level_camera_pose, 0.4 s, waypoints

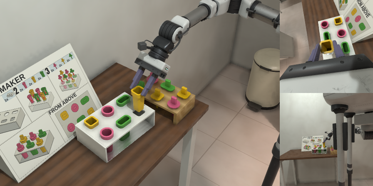R -10 813 977, -49 70 -52, -73 0 68, 41. Base. Camera 998, 0 65 76, 100 1 0
R498703494451570448427500568041 B500500500

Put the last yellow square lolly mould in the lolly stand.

R498716494451570448428500569028
